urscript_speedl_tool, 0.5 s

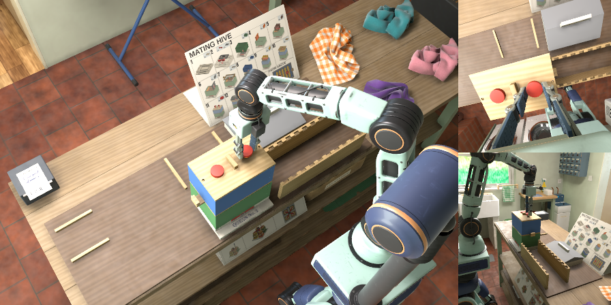R 72 1246 763, -1 100 -1, 82 1 58, 38. Base. Camera 2403, 1 86 51, 100 -2 0

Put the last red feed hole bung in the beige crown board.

speedl(in_tool([-0.002, 0.002, 0.026, 0.00, 0.00, 0.00]), a=5)
rq_move(254)
set_base([0.000, 0.000, 0.000])
